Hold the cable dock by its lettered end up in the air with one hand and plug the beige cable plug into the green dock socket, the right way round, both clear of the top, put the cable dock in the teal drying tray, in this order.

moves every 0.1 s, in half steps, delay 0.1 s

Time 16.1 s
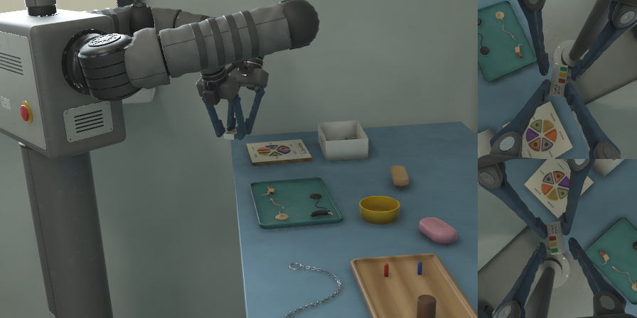C519 R485625659517594530586500449050e522542575 L490626667477588459413500550031e424554710

R496468490
R489446484
R491444478500506500464 L500500498500496500500
R499466476498516500500 L500500496500490500500
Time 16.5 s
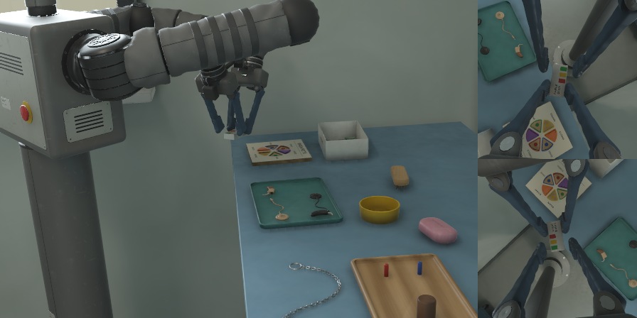C519 R484618656518594530586500449050e522538573 L490626667477588459413500549031e424554710

R509492474496528502500 L500500492500482500500
R517506469496536504500 L500500490500474500500
R523510465496542504500 L497500486500470500500
R524512461494544504500 L497500484498468500500
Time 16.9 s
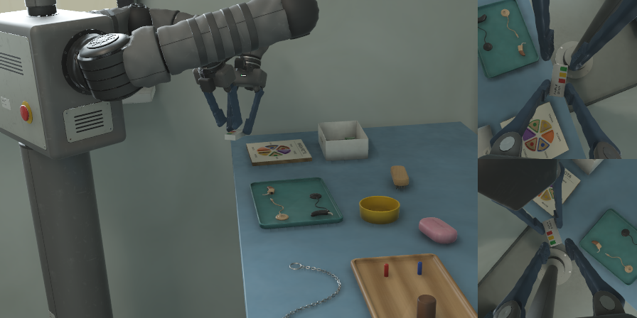C519 R485617652521595525577501436015e522537571 L489626665482589457408500539031e421555714

R524512459494546504500 L497500484498470500500
R522514459494546504500 L499498486498470500500
R522514459496546504500e505516486 L499498484498470500500
R522514459496546504500 L499498486498468500500
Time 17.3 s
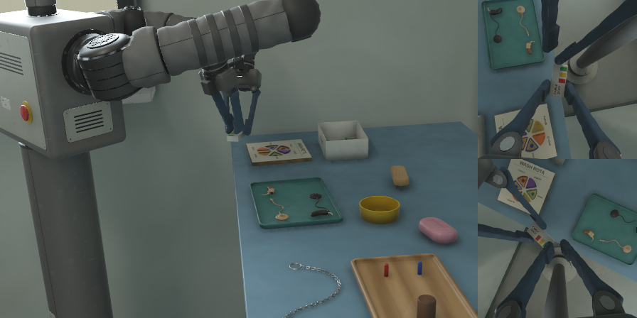C519 R490619644524596515553500415014e523539568 L489626662491588454402500519031e416558718

R522514459496546504500 L497500484498468500500
R522512461496546506500 L497500486498468500500
R522514461498546506500 L497500484498470500500
R522514461498546506500 L497500486500470500500
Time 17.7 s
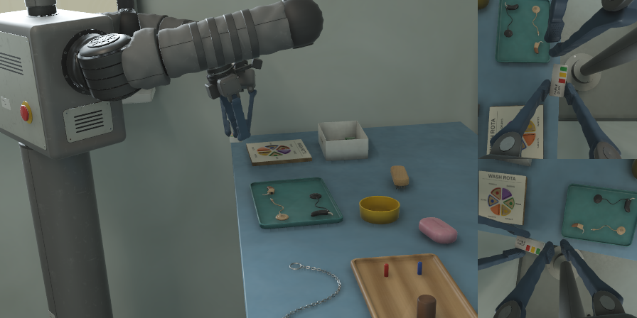C519 R494622637524597507528500404014e524541564 L489626660500588452400500500031e412560722

R520516459498546506500 L497500484500470500500
R520516461498546506500 L499500486500468500500
R520516461498546506500 L499500486498468500500
R520516461500546506500 L497500486498470500500
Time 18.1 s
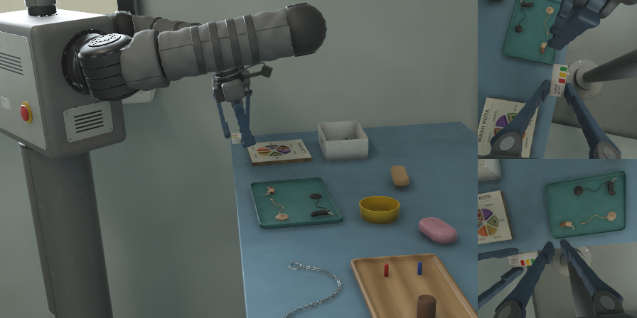C519 R498624630521598500500500400014e524545559 L488626657509588453402500481031e408561724

R517514467500538504500 L497500488498476498500
hold
L500500496500494500500
hold
